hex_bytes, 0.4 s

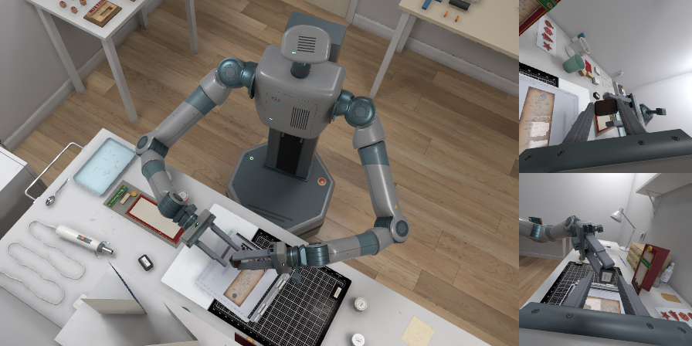R -33 1487 475, 78 26 -57, -59 -3 -81, 56. L -4 1485 454, -96 27 -2, -26 -94 23, 53. Base. Camera 1676, 4 88 47, 100 -4 0

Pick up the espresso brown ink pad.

8027FF841800800800BD1800800800800800800A73800800800
